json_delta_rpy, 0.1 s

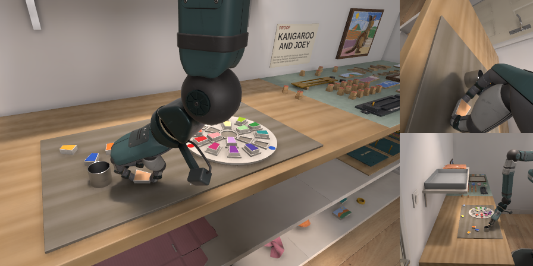R 495 252 23, 36 -19 -91, 52 85 2, 15, tips 15 25 124, 15 67 126, 6 44 67. Base. Camera 134 352 318, 74 -46 -48, -51 -86 4

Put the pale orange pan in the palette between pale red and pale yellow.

{"arm": {"position": {"x": -0.8, "y": 0.5, "z": 5.6}, "grip": 0.19, "thumb": {"thumb_x": 0.0, "thumb_y": -2.2, "thumb_z": 0.0}, "index": {"index_x": 0.7, "index_y": 2.2, "index_z": 0.0}}}
